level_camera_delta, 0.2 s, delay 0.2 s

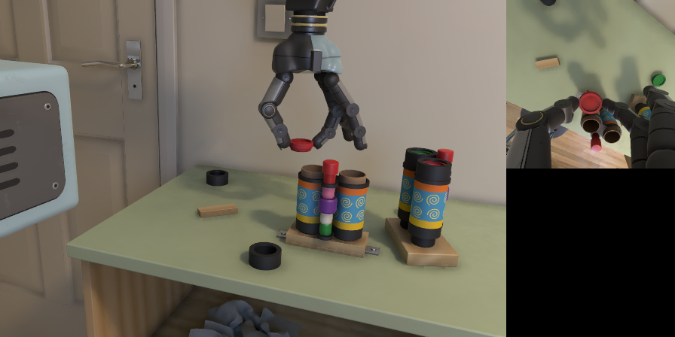R 92 198 826, 0 100 1, 99 0 15, 38, tips 0 -32 176, 30 99 175, 0 30 178, -30 98 175. Camera 1144, 1 30 95, 100 -3 0

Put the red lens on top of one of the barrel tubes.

R513490435499468501485t500506498i500496501m500491498r500497501
